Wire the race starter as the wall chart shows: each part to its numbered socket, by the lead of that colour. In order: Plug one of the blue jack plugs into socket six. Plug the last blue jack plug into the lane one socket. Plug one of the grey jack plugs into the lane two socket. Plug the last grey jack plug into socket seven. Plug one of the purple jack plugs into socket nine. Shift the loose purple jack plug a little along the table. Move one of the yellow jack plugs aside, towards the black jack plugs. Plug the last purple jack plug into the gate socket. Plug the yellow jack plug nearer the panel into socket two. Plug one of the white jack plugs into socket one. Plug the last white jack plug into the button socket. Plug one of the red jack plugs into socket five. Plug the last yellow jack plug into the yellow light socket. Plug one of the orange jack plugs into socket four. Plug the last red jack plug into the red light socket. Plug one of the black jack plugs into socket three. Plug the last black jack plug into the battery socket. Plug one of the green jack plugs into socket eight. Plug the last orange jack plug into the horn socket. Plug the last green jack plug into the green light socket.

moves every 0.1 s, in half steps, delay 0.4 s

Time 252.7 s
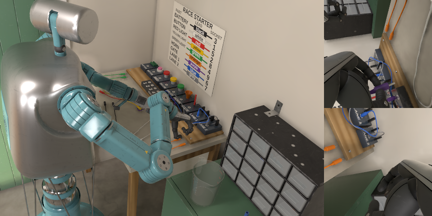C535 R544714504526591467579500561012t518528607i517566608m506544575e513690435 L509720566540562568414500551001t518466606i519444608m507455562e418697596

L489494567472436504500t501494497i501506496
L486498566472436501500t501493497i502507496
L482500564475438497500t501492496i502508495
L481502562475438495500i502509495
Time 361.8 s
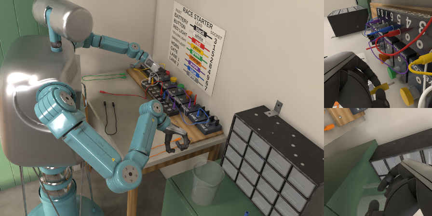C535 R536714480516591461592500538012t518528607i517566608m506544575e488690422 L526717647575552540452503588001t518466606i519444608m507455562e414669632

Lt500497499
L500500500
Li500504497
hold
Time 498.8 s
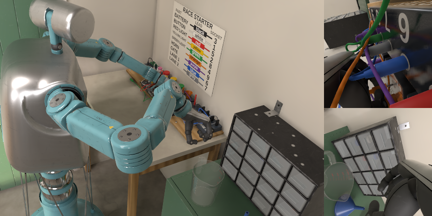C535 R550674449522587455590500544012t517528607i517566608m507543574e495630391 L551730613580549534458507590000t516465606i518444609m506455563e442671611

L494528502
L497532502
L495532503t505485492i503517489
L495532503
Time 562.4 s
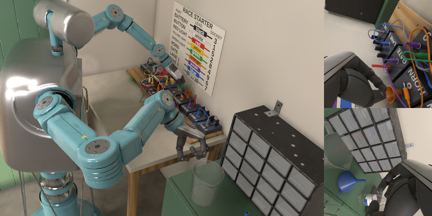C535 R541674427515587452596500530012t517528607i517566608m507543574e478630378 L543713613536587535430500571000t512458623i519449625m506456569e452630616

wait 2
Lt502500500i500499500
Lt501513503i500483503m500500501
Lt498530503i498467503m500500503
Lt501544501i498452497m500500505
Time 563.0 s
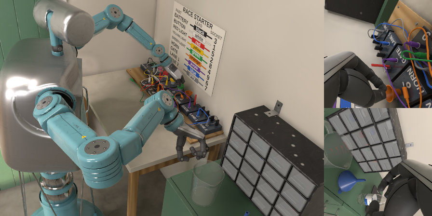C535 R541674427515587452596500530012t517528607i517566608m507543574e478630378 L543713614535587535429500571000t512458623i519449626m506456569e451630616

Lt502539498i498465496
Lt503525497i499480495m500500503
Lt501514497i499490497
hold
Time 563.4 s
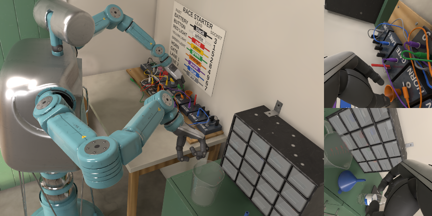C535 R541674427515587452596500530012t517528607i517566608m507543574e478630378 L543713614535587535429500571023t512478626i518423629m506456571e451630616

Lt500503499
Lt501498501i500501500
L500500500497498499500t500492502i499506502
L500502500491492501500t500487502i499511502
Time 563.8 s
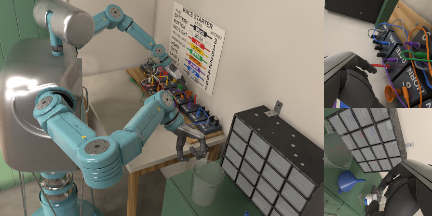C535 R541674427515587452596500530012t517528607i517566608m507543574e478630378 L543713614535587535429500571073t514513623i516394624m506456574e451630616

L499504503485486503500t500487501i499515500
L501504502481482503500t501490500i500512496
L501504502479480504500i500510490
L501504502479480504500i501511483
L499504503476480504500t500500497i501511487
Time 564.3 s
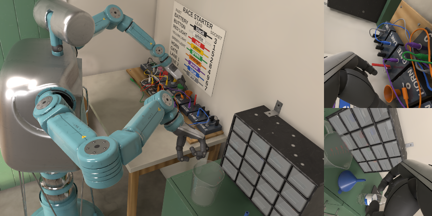C535 R541674427515587452596500530012t517528607i517566608m507543574e478630378 L543713614533588533427503568060t514504624i515403626m506456574e451631616

L498506501476478504500t500496493i501510493
L499506503476478504500t500490485i501510498
L499504503478478503500t500490484i501506500
L499506503478478503500t501490489i501505500
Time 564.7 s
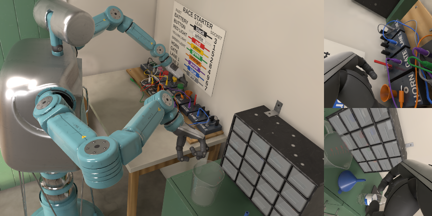C535 R541674427515587452596500530012t517528607i517566608m507543574e478630378 L543714614527594523417510555042t516496625i516421611m506456574e451632616

L498506501476480504500t501491495
L499506503476480504500t501490498i500502500
L499506503479478504500t500499499i500502499
L499506503479478504500t500500499i501505498m500500498
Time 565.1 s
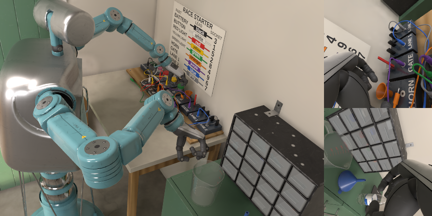C535 R541674427515587452596500530012t517528607i517566608m507543574e478630378 L542716614522597510409516538026t516485609i517431608m506456574e451634617

L499506503476480504500t500499500i500501500m500501500
L498506504476480504500t501496500i500499501m500500501
L499506503478478503500t500496500m500500501
L498508501478478503500t500499500i500501500
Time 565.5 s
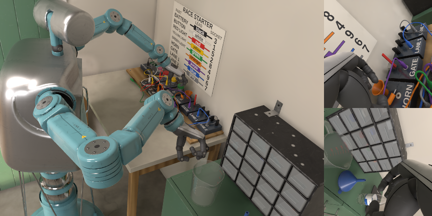C535 R541674427515587452596500530012t517528607i517566608m507543574e478630378 L542717614518598496404519520017t517477606i517434607m506456574e450636618

L498506501476480504500t500497499i500505498m500500497
L498506504476480504500t500499500i499499500m499500500
L497508502476478504500m500500501
L498508501479478504500
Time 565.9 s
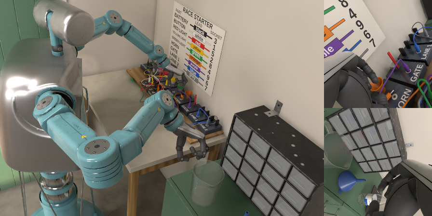C535 R541674427515587452596500530012t517528607i517566608m507543574e478630378 L542719614518597481402518501013t517474606i518434608m506457574e450638618

L498506501479480504500i500499500
L498506501476480504500
L498508504476478504500
L498508504478478503500
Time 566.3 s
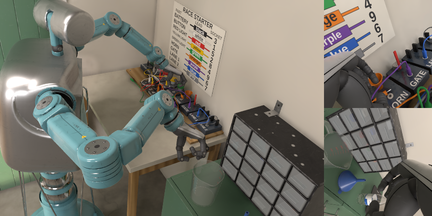C535 R541674427515587452596500530012t517528607i517566608m507543574e478630378 L541720614519593467403514483012t517472606i517434608m506457574e449640619

L497506502478480503500
L498506501482484502500
L498504501488488503500
L498502501494494502500
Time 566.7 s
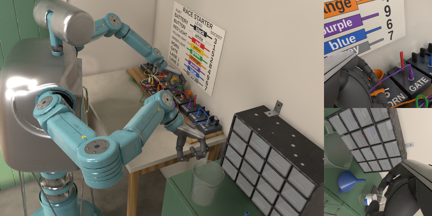C535 R541674427515587452596500530012t517528607i517566608m507543574e478630378 L541721613523586455406507466012t517472606i517434608m506457574e448642620

hold
hold
L502500499
L503506501
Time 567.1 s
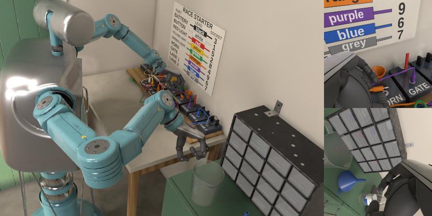C535 R541674427515587452596500530012t517528607i517566608m507543574e478630378 L541722614526581448411500455012t517472606i517434608m506457574e448643620

L504512499
L507518500
L510524501
L511526502500498500500
L509526503
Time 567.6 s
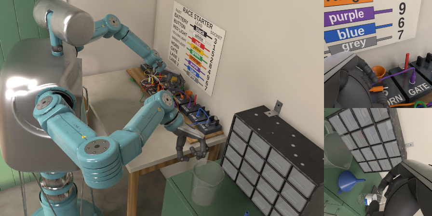C535 R541674427515587452596500530012t517528607i517566608m507543574e478630378 L541723614527581448411500455012t517472606i517434608m506457574e448644620

L513520506
L518518510
L523516509
L523516509
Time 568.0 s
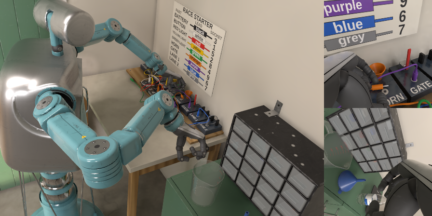C535 R541674427515587452596500530012t517528607i517566608m507543574e478630378 L543727614527581448411500455012t517472606i517434608m506457574e450648618

L525518505
L524516504
L516516502i499498501
L508516502i499498501
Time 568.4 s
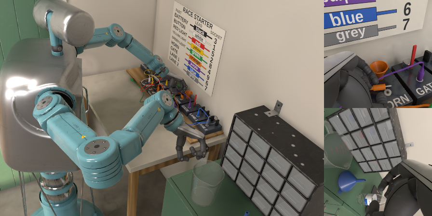C535 R541673427515587452596500530012t517528607i517566608m507543574e478630378 L546731616527581448411500454011t517472606i518436606m506457574e454654615

L503514501
L503508501i500499501
L501504502
hold
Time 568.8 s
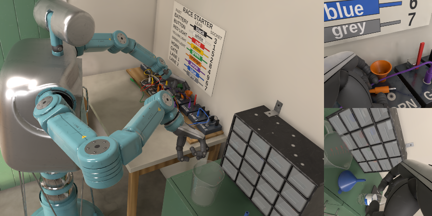C535 R541674427515587452596500530012t517528607i517566608m507543574e478630378 L550735617527581448411500454012t517472606i517434607m506457575e458660610

hold
hold
L500502500t500499500i500501499
L501504502t500497499i500504498m500500498
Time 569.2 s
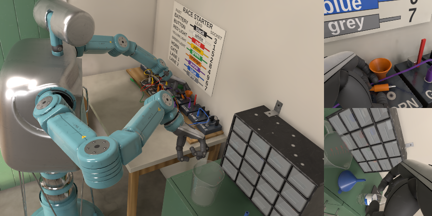C535 R541674427515587452596500530012t517528607i517566608m507543574e478630378 L551737617527581448411500454013t517472606i517433608m506457575e459662608

Lt500495500i500505500m499500500
Lm500500501
L502502499i500504501m500500501
Lt500498500i500505500
Li501505500
Lt501498500i501505500
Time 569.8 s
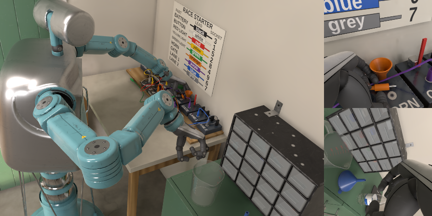C535 R541674427515587452596500530012t517528607i517566608m507543574e478630378 L551737618527581448411500454009t517470606i518436607m506457573e460663608

Lt501502500i501505500
Lt500499499i500502499
Lt500494497i500505497m500500497
L499502498t501490496i501507496
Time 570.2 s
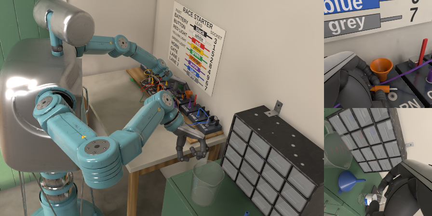C535 R541674427515587452596500530012t517528607i517566608m507543574e478630378 L551737618527581448411500454003t517467606i518441608m506457574e460663607

L497500499t501490496i502508496m500500497
L494496499i502509496m500500497
L489494498500496500500t500490495m500500497
L483490496500490500500t500493497i500507497m500500497
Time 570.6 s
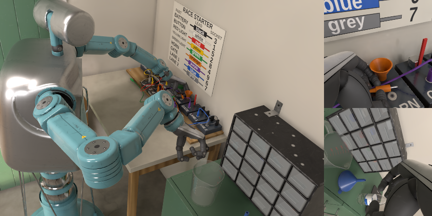C535 R541674427515587452596500530012t517528607i517566608m507543574e478630378 L551737618527581448411500454001t518467606i519444607m506457574e460663607

L478492495500486500500t500495498i500505498m500500497
L476496496500484500500m500500497
L483498496500486500500i501505497m500500497
L489498498498492501500m500500497
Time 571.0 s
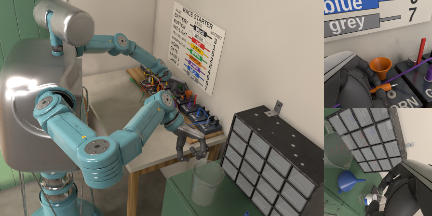C535 R541674427515587452596500530012t517528607i517566608m507543574e478630378 L550737617527581448412500453000t519466607i520444608m506457569e458661610

hold
hold
L500500500500500500500m500499499
hold
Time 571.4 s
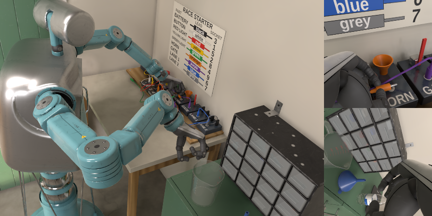C535 R541674427515587452596500530012t517528607i517566608m507543574e478630378 L546736617533581452417500444000t518466607i519444608m506457566e452656616

hold
L501494502
L502488503
L502476503502500499500
L504466502506502498500
L501462497515510497500
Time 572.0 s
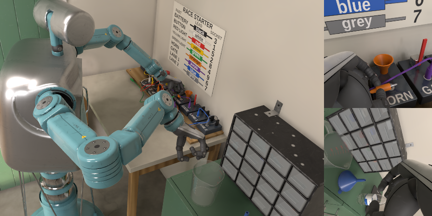C535 R541674427515587452596500530012t517528607i517566608m507543574e478630378 L545735616533581451418500443001t518466607i519444608m506456563e451655617

L497462492524516496500
L497468492530518495500
L499474491530520495500
L502482492530520495500
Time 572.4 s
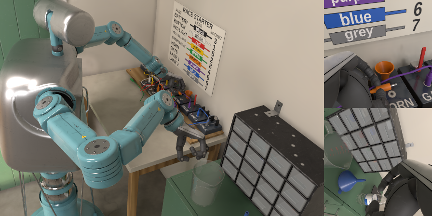C535 R541674427515587452596500530012t517528607i517566608m507543574e478630378 L545730617533582454417502444001t518466607i519444608m506456563e451651617

L501490494530520495500
L500494493528520496500
L501496494527518494500
L500496493527518494500
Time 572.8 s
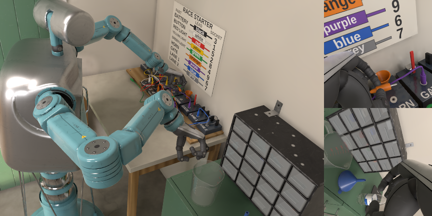C535 R541674427515587452596500530012t517528607i517566608m507543574e478630378 L545723616531590468410516458001t518466607i519444608m506456563e449645619

L498496494530520495500
L501494494530520495500e502492499
L501496494527518494500
L500496493527518494500
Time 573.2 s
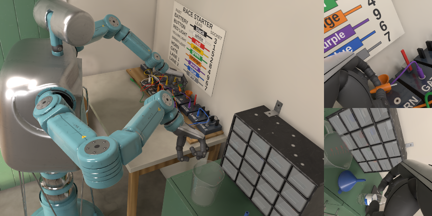C535 R541674427515587452596500530012t517528607i517566608m507543574e478630378 L545722615531594484407527476001t518466607i519444608m506456563e448644620

L498496494530518495500
L499496496530520495500
L501496494530520495500
L501500494528518496500e495510503
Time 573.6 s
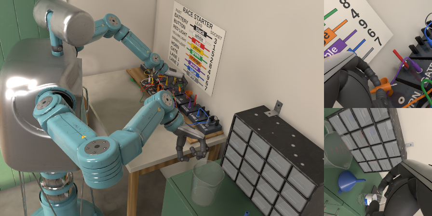C535 R541674427515587452596500530012t517528607i517566608m507543574e478630378 L545721614534594500406534497001t518466607i519444608m506456563e448643620

L503500493528518496500
L502502496529518493500
L501502494529520493500e495516503
L502504496530520495500
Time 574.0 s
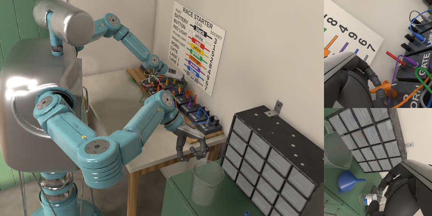C535 R541674427515587452596500530012t517528607i517566608m507543574e478630378 L546720614539591516408536518001t518466607i519444608m506456563e447643620

L502504496530518495500
L504502495528518496500
L503504493528520496500
L502504496530520495500e497518502
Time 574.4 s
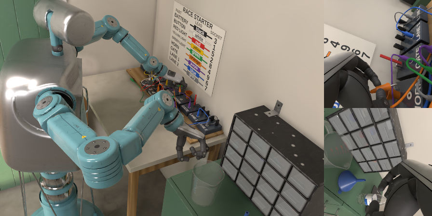C535 R541674427515587452596500530012t517528607i517566608m507543574e478630378 L546720613546584529414533539001t518466607i519444608m506456563e446645621

L502504499529518493500
L503502498527518494500
L502502496527518494500
L502504496526518495500
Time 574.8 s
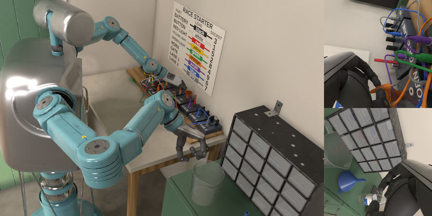C535 R541674427515587452596500530012t517528607i517566608m507543574e478630378 L547721613553575540422525557001t518466607i519444608m506456563e447647621

L501504497524514496500
L502502499517510496500
L502500499509506499500
L500500500504502499500
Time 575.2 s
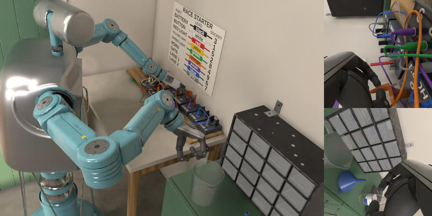C535 R541674427515587452596500530012t517528607i517566608m507543574e478630378 L548721612562563546432515572001t518466607i519444608m506456563e446650621

hold
hold
hold
L500504500
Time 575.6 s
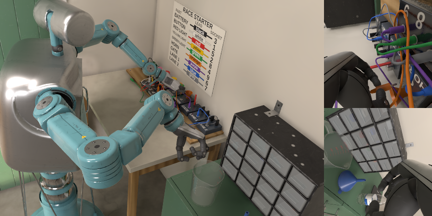C535 R541674427515587452596500530012t517528607i517566608m507543574e478630378 L549721612567557549437508577001t518466607i519444608m506456563e446651621

L501510502
L503514501
L503516501
L502518503501500497500
L502518503
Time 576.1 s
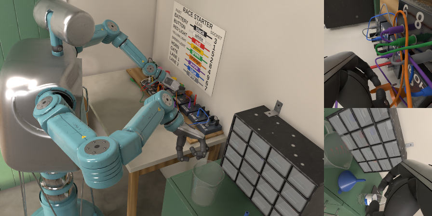C535 R541674427515587452596500530012t517528607i517566608m507543574e478630378 L549722612567556549437508577001t518466607i519444608m506456563e446651621

L503516505
L506514501
L504510502
L503506501
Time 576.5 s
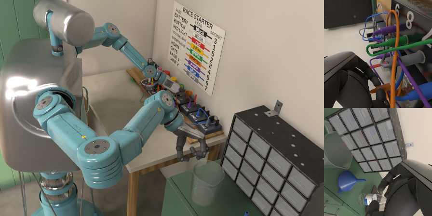C535 R541674427515587452596500530012t517528607i517566608m507543574e478630378 L549725613567556549437508577001t518466607i519444608m506456563e446655620

hold
hold
hold
L498504501
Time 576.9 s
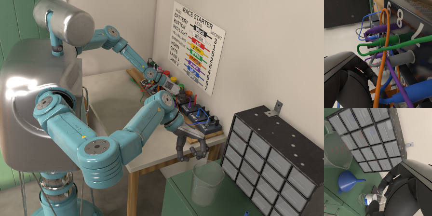C535 R541674427515587452596500530012t517528607i517566608m507543574e478630378 L550728613567555549437508577001t518466607i519444608m506456563e447658619

L498506501
L500506500
L500506500
L500506500
L500506500502500499500
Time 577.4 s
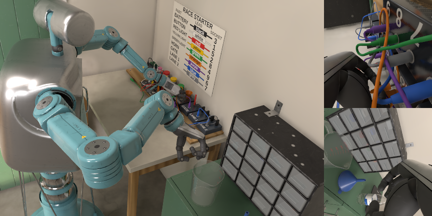C535 R541674427515587452596500530012t517528607i517566608m507543574e478630378 L550728613567555549437509577001t518466607i519444608m506456563e447658619

hold
Lt500494497i501506497m500499500
Lt500493497
Lt500492496i501507496
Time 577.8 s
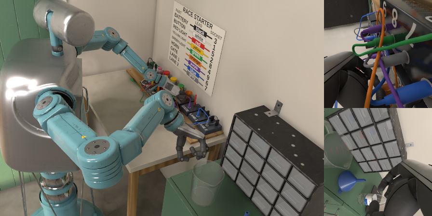C535 R541674427515587452596500530012t517528607i517566608m507543574e478630378 L550729613567555549437509577001t518466607i519444608m506456563e447660619

Lt501490495i502509495
L500504500t501488493i502512493
L500506500t501487493
L498510501i500513492
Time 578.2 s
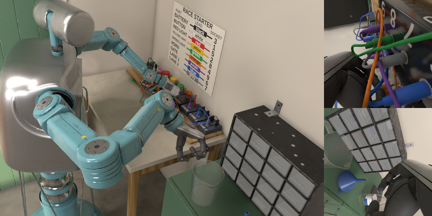C535 R541674427515587452596500530012t517528607i517566608m507543574e478630378 L550730613568555549437508577001t518465607i519444608m506455563e447660619

L497512502
hold
L498510501
hold
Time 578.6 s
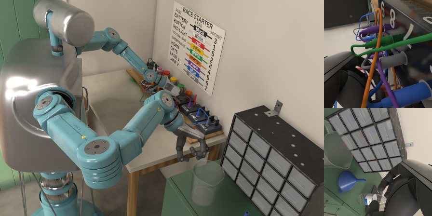C535 R541674427515587452596500530012t517528607i517566608m507543574e478630378 L550730613568555549437508577001t517465607i522444609m506455563e447660618

hold
hold
L497510502
L496516501t503485491i500515490e501504497
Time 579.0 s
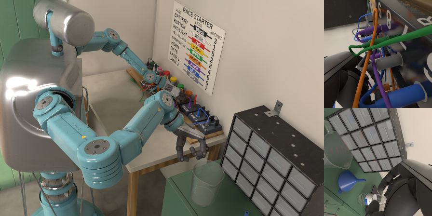C535 R541674427515587452596500530012t517528607i517566608m507543574e478630378 L550731613568555549437508577001t517465606i522444609m506455563e447661618

L494520502t503484491e502506496
L496522501i501516489
L496524501
L494526499
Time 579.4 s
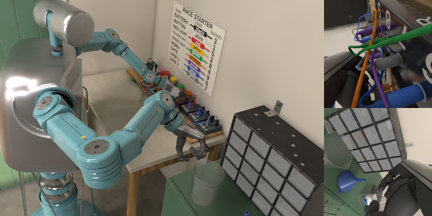C535 R541674427515587452596500530012t517528607i517566608m507543574e478630378 L550731613568554549437509577001t516465606i521444609m506455563e447661618

L494528499
L494526499
hold
L494516499
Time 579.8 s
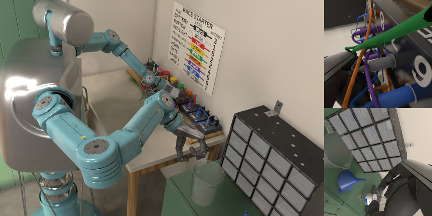C535 R541674427515587452596500530012t517528607i517566608m507543574e478630378 L550733613568554550437509577000t515464606i519443609m506455563e448662618

L497506499
L500494500
L500492500
hold
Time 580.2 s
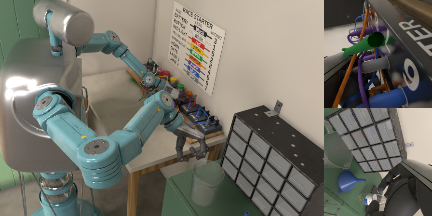C535 R541674427515587452596500530012t517528607i517566608m507543574e478630378 L550734613568554549437509577000t515464606i519443609m506455563e448663617

hold
hold
hold
L500500500500500500500
